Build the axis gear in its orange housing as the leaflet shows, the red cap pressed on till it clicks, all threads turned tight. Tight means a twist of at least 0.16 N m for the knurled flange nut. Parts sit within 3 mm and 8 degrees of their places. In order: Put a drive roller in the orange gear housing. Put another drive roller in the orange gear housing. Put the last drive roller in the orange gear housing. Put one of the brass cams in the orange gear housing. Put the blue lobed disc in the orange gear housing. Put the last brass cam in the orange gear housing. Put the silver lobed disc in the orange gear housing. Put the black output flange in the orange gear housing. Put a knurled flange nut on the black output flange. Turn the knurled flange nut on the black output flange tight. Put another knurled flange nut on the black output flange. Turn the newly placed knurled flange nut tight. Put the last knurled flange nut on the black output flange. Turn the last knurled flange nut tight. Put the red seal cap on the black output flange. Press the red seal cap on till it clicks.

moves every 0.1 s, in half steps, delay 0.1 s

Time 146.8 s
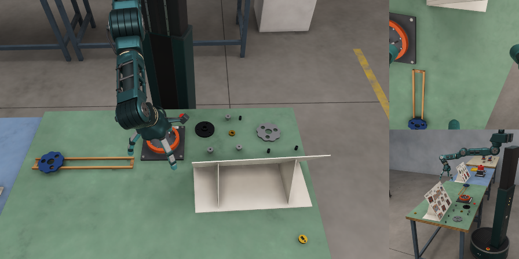C551 R461692393500600500463500407148t500416653i573542653m427542653e446614438

hold
R500504500
R500516500e500516500
R500532500e500530500
R500544500e500542500
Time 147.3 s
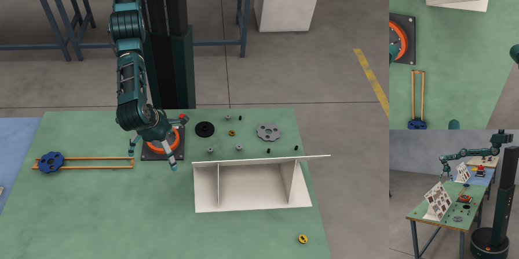C551 R461694393500600500463500407148t500416653i573542653m427542653e446616439

R500550500e500554500
R500554500e500564503
R500546500e499554501
R500540500e500540500
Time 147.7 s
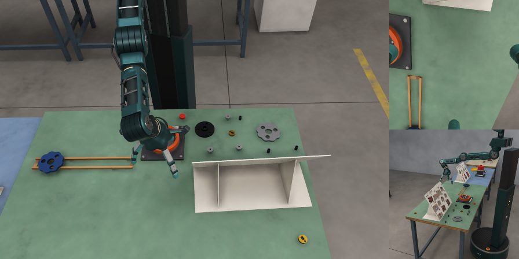C551 R461705393500600500463500407148t500416653i573542653m427542653e446627439

R500538500e500538500
R500540500e500540500
R500540500e500542500
R499536499e500538500
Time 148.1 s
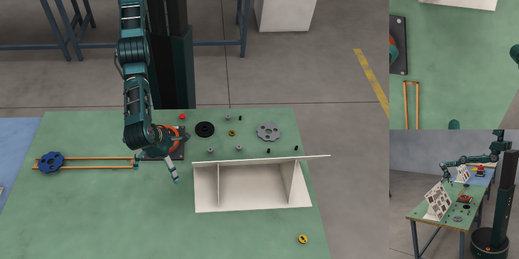C551 R461714393500600500463500407148t500416653i573542653m427542653e446636439

R500530500e500522497
R500516500e500508497
R500504500
hold
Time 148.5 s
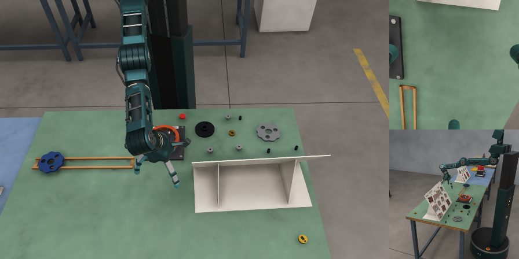C551 R461719392500600500463500407148t500416653i573542653m427542653e446642438

hold
hold
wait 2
R500502497497498500500
R499506490493492499500
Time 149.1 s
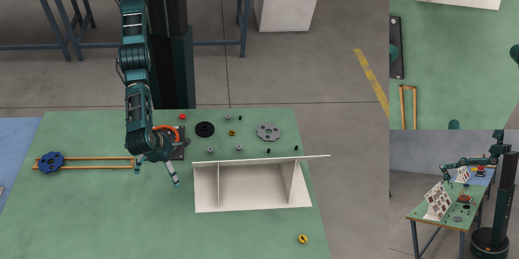C551 R461719393500600500463500407148t500416653i573542653m427542653e446641438

R500508483492488497500
R500512477489484497500
R501516473483478497500
R501518467480474497500e503528508
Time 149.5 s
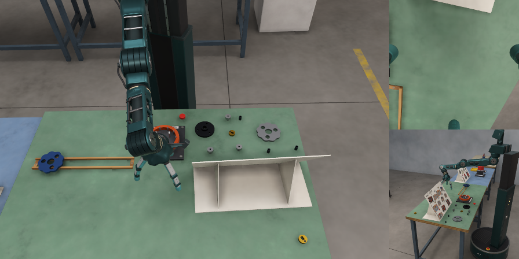C551 R461721388502600492473493404148t500416653i573542653m427542653e446646439

R501516467477470497500e501546507
R501518467477466497500e501552513
R503516466476462499500e501550516
R501518467475458500500e501556518
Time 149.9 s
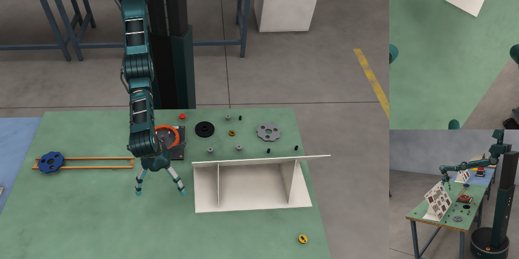C551 R461725381508597478496478403148t500416653i573542653m427542653e447654441

R501512473473454502500e503560523
R499512482475452506500e502564527
R499510490475450509500
R497508497476450510500
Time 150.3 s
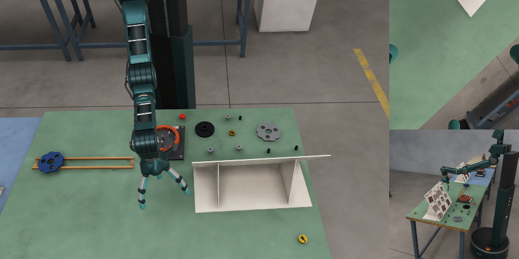C551 R462728375517592464530460413148t500416653i573542653m427542653e447666445

R494504506477450511500
R492502514480450514500
R487502524485450518500
R483500531486452520500
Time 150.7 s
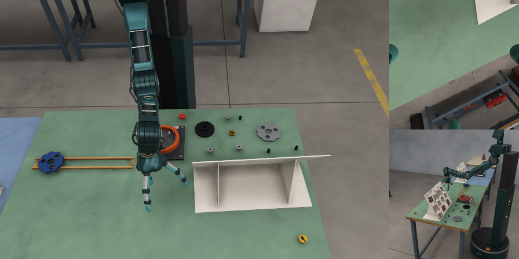C551 R460728377524587458563453438148t500416653i573542653m427542653e447681453

R479498538487456521500
R478496545490458524500
R475494551493460524500
R472494554496464524500
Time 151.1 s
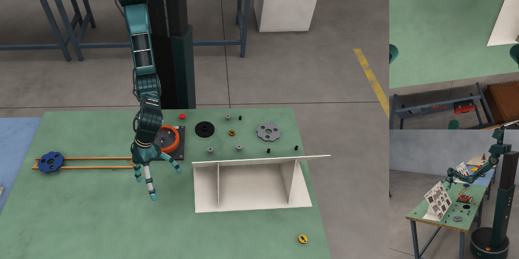C551 R456728386523588458586461467148t500416653i573542653m427542653e446693463

R469494554497468523500
R469492554499472524500
R469490554500476523500
R472490551500480520500
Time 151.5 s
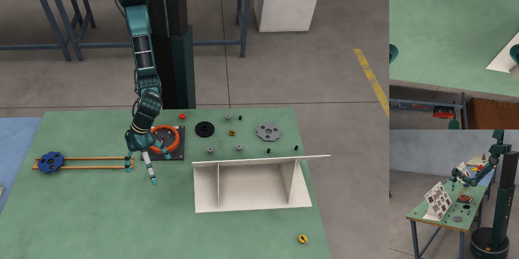C551 R449726396518590461596475488148t500416653i573542653m427542653e445701474

R473492547501482518500
R478494543503486517500
R480494537503490514500
R485494527501492510500
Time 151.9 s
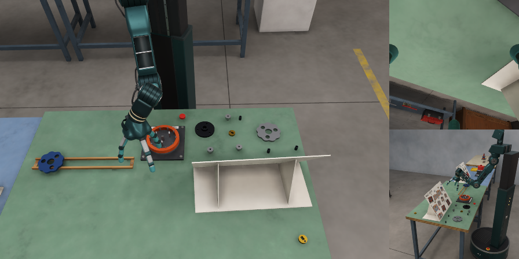C551 R443724408510593464600490502148t500416653i573542653m427542653e444706481

R487496518501494507500
R493498510
hold
hold
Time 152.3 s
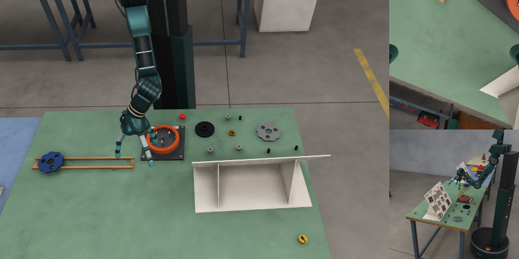C551 R441723412507593464600494505148t500416653i573542653m427542653e443708485

R500500500
hold
R504500501500498500500t500503500i498499500m502499500
R527504510500492500500t500508500i493496500m507496500
R555508521503484500500t500512500i490494500m510494500
R591512536503474500500t500511500i490494500m510494500
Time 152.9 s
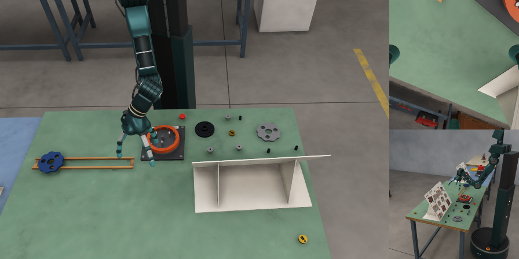C551 R443724412508593465600494508145t500419653i570541653m430541653e444709485

R620514546501464501500t500508500i491495500m509495500
R633518553504460501500t500505500i491495500m509495500
R635518557506458503500t500504500i491495500m509495500
R633522562508458503500t500505500i491495500m509495500
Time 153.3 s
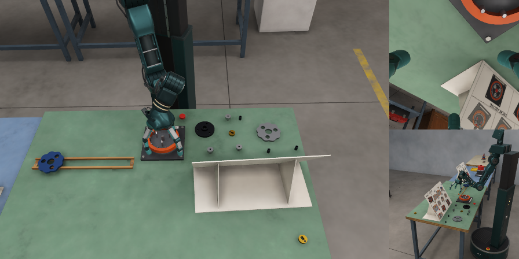C551 R467727422515594470595495531119t500431653i558534653m442534653e451711492

R630522565510458504500t500507500i491495500m509495500
R626520572509460506500t500508500i490494500m510494500
R618520580509460506500t500509500i490494500m510494500
R611520587509460506500t500508500i490494500m510494500
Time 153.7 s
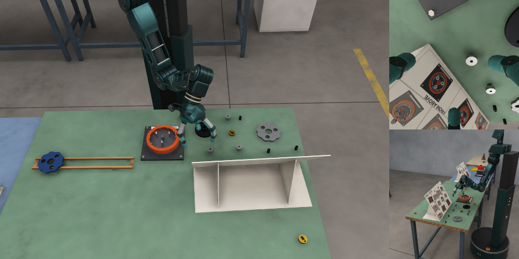C551 R495731437518596480581497558097t500439653i548527653m452527653e460710498

R605518590509460508500t500508500i490494500m510494500
R598518592507462510500t500508500i489494500m511494500
R594518593507464510500t500509500i489494500m511494500
R588516593509466511500t500512500i489494500m511494500
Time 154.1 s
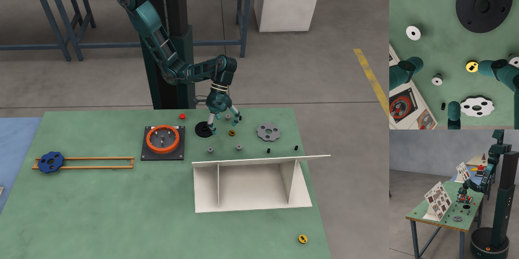C551 R518736457515598491561498579073t500449653i536521653m464521653e469709505

R581514592509468514500t500512500i489494500m511494500
R561522580507472518500t500512500i495497500m505497500
R541530563506478517500t500513499i495497499m505497499
R523534537504488510500t500513500
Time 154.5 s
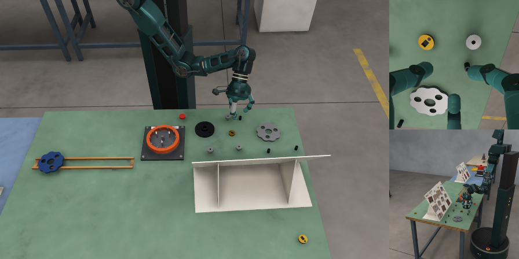C551 R534740476504600498541500591045t500462653i524514653m476514653e479705511

R509532514503494503500t500503499i493496498m507496498
R501520501501498499500t500501500i499499500m501499500
Rt500501500
Rt500508498i495497498m505497498
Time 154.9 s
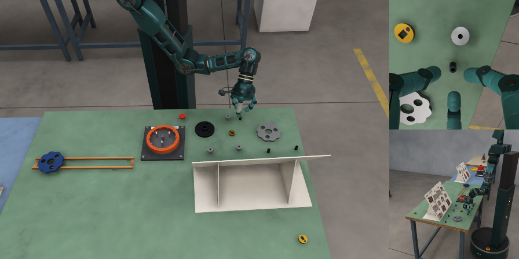C551 R537746481500600500535500594033t500471652i519511652m480511652e481704512

R500500500t500501500i501501500m499501500
R500504500t500501499i498499499m502499499
R499516499t500499501i504502501m497502501
R499530499
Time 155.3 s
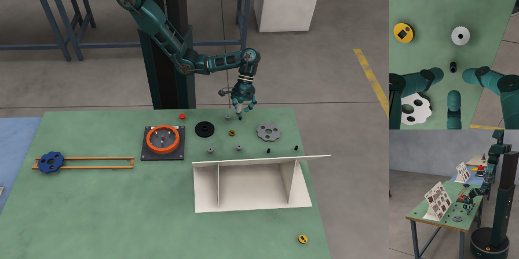C551 R537747481500600500535500594030t500475652i519511651m481511651e481704512

R499536499
R499534499
R500528500
R500524500
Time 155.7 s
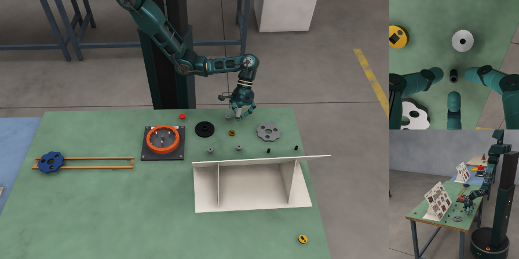C551 R537754481500600500535500594032t500475652i521512652m479512652e480705513

R500514500
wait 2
Rt500502500i499499500m501499500
Rt500505500i497498500m503498500
hold
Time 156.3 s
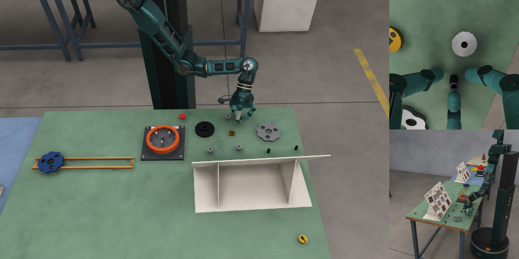C551 R537757481500600500535500594032t500475652i521512652m479512652e479705513

Rt500505500i497498500m503498500
Rt500505500i497498500m503498500
Ri497498500m503498500
Rt500505500i497498500m503498500
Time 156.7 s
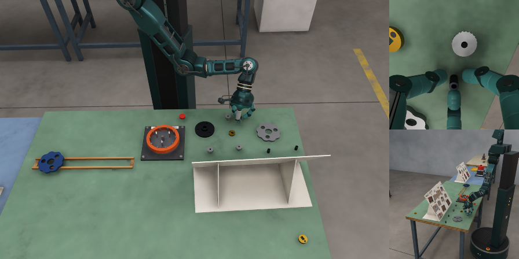C551 R537757481500600500535500594023t500482652i518510652m483510652e479705513

Rt500505500i497498500m503498500
Ri497498500m503498500
Rt500505500i497498500m503498500
Rt500505500i496498500m504498500
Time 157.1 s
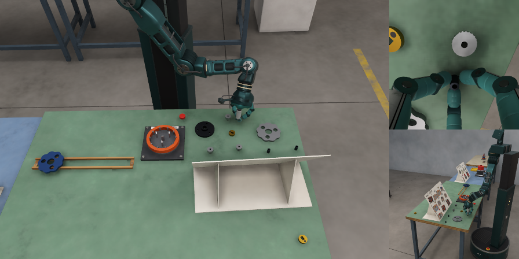C551 R537757481500600500535500594013t500487652i515508652m486508652e479705513

Rt500505500m504498500
Rt500501500i499500500m501500500
Rt500503497i495497497m504497497
Rt500506496i491495495m508495495
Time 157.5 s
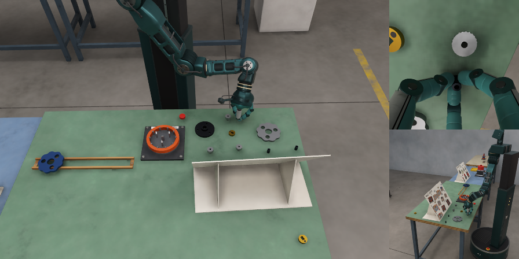C551 R537757481500600500535500594008t500491653i513507653m488507653e479705513

Rt500507496i490494494m509495494
Ri491495495m508495495
hold
Rm508496496
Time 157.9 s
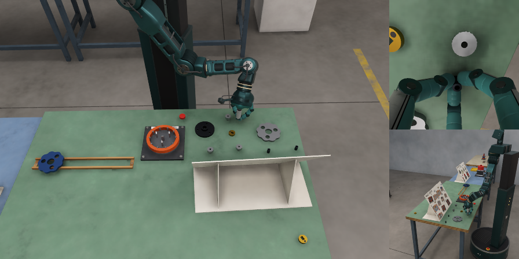C551 R537757481500600500535500594006t500492651i512507652m489506651e479705513

Ri491495495
Rm508496496
R500496500
R500476500
R500454500
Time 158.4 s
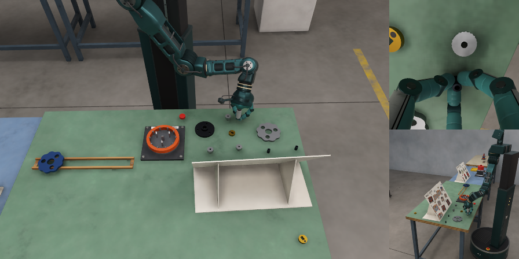C551 R537757481500600500535500594006t500492651i512507652m489506651e479705513

R499440499
R493434493
R470442470499504499500
R442458445500508497500
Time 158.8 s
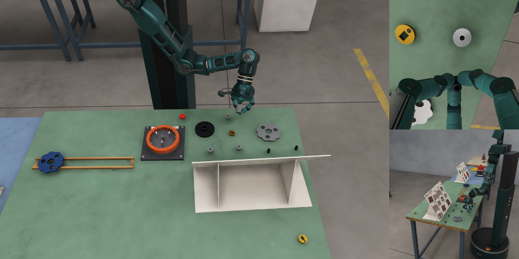C551 R537745480500600500535500594006t500492651i512507652m489506651e481704512

R413476428500508500500
R396486420500508503500
R391490420501510504500
R391492425500510503500
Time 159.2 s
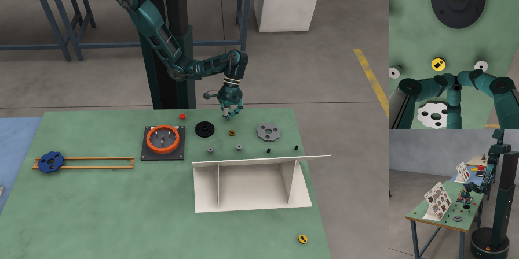C551 R520738466501600500540499592006t500492651i512507652m489506651e472708507

R388492431499510501500
R384492438499510501500t500505498i490495495m509497496
R378490447499510501500i490495495m509497496
R374490457499512501500i490495495m509497496
